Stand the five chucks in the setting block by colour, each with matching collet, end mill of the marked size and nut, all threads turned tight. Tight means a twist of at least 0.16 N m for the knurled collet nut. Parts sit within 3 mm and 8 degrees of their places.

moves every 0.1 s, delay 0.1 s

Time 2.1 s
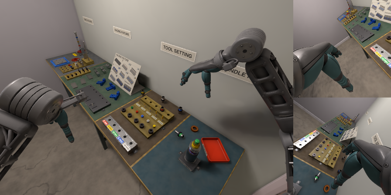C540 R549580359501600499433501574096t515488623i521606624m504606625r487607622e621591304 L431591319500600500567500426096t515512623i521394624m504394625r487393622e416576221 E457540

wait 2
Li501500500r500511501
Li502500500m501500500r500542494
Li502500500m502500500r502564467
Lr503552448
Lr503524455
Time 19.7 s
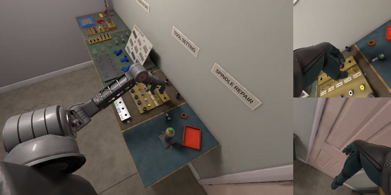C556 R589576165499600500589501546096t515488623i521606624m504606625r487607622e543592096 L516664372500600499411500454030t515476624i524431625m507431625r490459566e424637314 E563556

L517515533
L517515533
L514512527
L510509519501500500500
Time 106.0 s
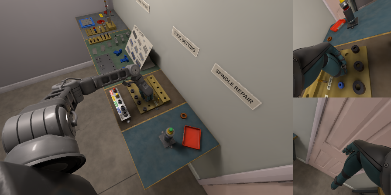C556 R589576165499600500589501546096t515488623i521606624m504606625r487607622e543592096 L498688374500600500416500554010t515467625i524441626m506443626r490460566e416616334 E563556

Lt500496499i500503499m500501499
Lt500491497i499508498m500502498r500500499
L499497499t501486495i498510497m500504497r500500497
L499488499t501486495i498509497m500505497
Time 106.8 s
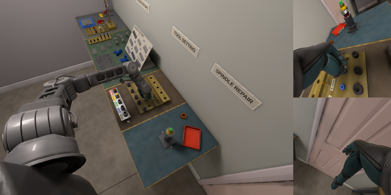C556 R589575165499600500589501546096t515488623i521606624m504606625r487607622e543592096 L493677370500600500416500554008t515466625i524442626m506444625r490460561e406611332 E563556

L462478463t502489496m499504498r500499497
L460481461t502488496i498508497
L461487463500500500500t502487496m500505498r500499498
L463498464i498509497m500505498r500499498
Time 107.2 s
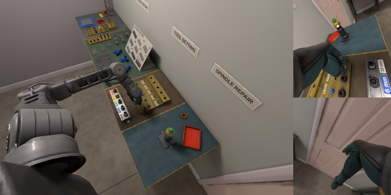C556 R589576165499600500589501546096t515488623i521606624m504606625r487607622e543593096 L480670356500600500416500554007t515465624i524442626m506444625r490459558e393611321 E563556

L469507470
L477508478r500499499
L486506487t502489496i498508497m500504498r500498499e492505480
L493503494t502491498i498507498m500503499
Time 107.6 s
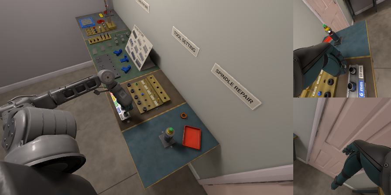C556 R589576165499600500589501546096t515488623i521606624m504606625r487607622e543593096 L468672345500600500416500554007t515465624i525442626m506444625r490458556e383611304 E563556

L499501498
Lm500502499
Li498507497
L500501500
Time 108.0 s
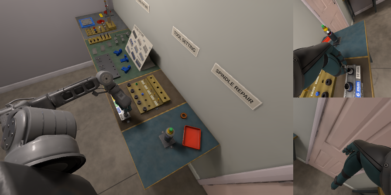C556 R589575165499600500589501546096t515488623i521606624m504606625r487607622e543592096 L468672344500600500416500554008t516466625i524442626m506444625r490456555e383612303 E563556

L500503501497500501500
L500506501496500501500
L500509501497500501500
L499512500
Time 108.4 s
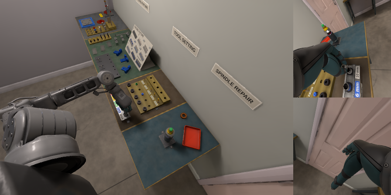C556 R589575165499600500589501546096t515488623i521606624m504606625r487607622e543592096 L468674344499600496416501554008t516466625i524442626m506444625r490456555e384612305 E563556

L500512500
L500509501
L500507501
L500505501
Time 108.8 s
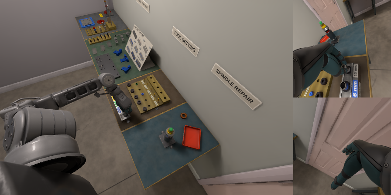C556 R589575165499600500589501546096t515488623i521606624m504606625r487607622e543592096 L467678345499600496416501554008t516466625i524442626m506444625r490456555e384613305 E563556

hold
L500501500t501489497
Lt501488496i498508498
Lt501487495i498508497m500503499
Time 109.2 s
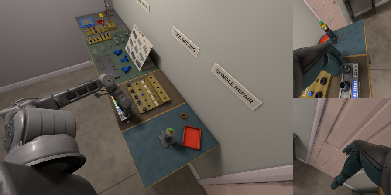C556 R589575165499600500589501546096t515488623i521606624m504606625r487607622e543592096 L468678345499600496416501554008t516466625i524442626m506444624r490456555e385614305 E563556

Lt501486495i498509497
Lt501493498i499505498m500502499
L500501500499498500500t500500501i500501500m499500500
Lt500503500i500498500m500498500
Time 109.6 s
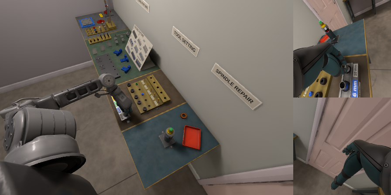C556 R589575165499600500589501546096t515488623i521606624m504606625r487607622e543592096 L468678344499600496416501554008t516466625i524442626m506445624r490456555e385614305 E563556

L500499500t500504500i500496500m500495500
L500494501t500509499i500489499m501488501r500501502
L501486502t500507499i500491499m500489501r500503506
L507484512501500500500t500504500i500495500m500493501r500503507
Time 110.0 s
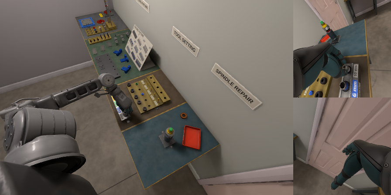C556 R589575165499600500589501546096t515488623i521606624m504606625r487607622e543592096 L468677345499600495415502553022t516472625i524435626m506437624r490457556e384614305 E563556

L516488526r500502507
L525497539501500499500t500499500r500500505
L529505546501501499500r500500503
L530512548502501499500
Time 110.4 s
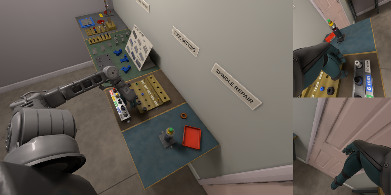C556 R589575165499600500589501546096t515488623i521606624m504606625r487607622e543592096 L476674358500600496415502553027t515474624i524432626m506432625r490460565e393614317 E563556

L531514549r500500501
L529515546502500500500
L527515544502501500500
L522513537
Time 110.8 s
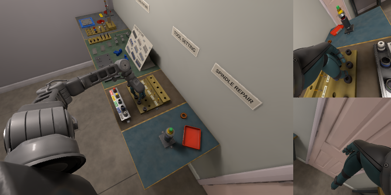C556 R589575165499600500589501546096t515488623i521606624m504606625r487607622e543592096 L487680377500600499416501554026t515474624i524432626m506432625r490460566e410615331 E563556

L518509528502500499500
L511506517
L505503507501500500500
hold
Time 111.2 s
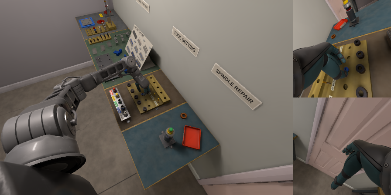C556 R589575165499600500589501546096t515488623i521606624m504606625r487607622e543592096 L492683386500600500416500554026t515474624i524432626m506432625r490460566e419616335 E563556

hold
hold
L500506500
L500512500
L500514499
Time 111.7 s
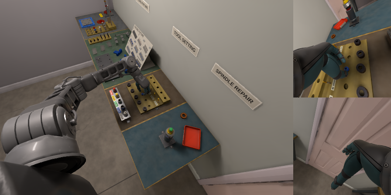C556 R589575165499600500589501546096t515488623i521606624m504606625r487607622e543592096 L492684386500600500416500554026t515474624i524432626m506432625r490460566e420617335 E563556

L500512500t500496500i500507500m500505500
L500507500
L500504500t499496500i500507499m500505500
Lt499496500i499507499m500505500
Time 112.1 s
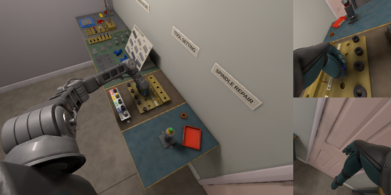C556 R589575165499600500589501546096t515488623i521606624m504606625r487607622e543592096 L492688386500600500416500554018t516471624i524438626m506437625r490460566e421618335 E563556

Li500506500m500505500
Lt500497500i500505500m500505500
Lt500496500i500499500m500505500
Lt500501500m500505500
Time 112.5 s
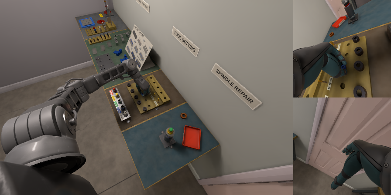C556 R589575165499600500589501546096t515488623i521606624m504606625r487607622e543592096 L492688386500600500416500554011t515468624i524443626m506442625r490460566e421618335 E563556

Lt500499500i499500500m500501500
Lt500495499i499507499m500501499r500500499
L499497500t501489497i499509498m500502498r500500497
L499488499t501486496i498510497m500505497
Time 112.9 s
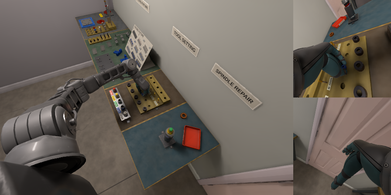C556 R589575165499600500589501546096t515488623i521606624m504606625r487607622e543592096 L492688386500600500416500554009t515468625i524443626m506444625r490459565e421618335 E563556

L494477495i498508497r500500497
L487469488t502487496i498509497m500505498r500500497
L477469477e461489487
L468472469r500500497e457497475
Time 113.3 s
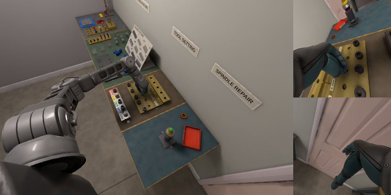C556 R589575165499600500589501546096t515488623i521606624m504606625r487607622e543592096 L489679382500600500416500554007t514466624i524444626m506445625r490459561e410614333 E563556

L462478463
L459481462r500499497
L461487463
L463497465
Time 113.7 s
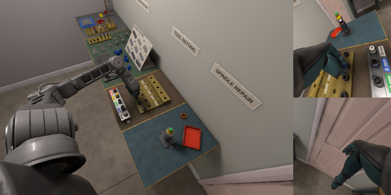C556 R589575165499600500589501546096t515488623i521606624m504606625r487607622e543592096 L474670368500600501416500554007t514466624i524444626m506445625r490459558e393614318 E563556

L469506469t503487496r500499498
L476508477
L486506486
L494503494
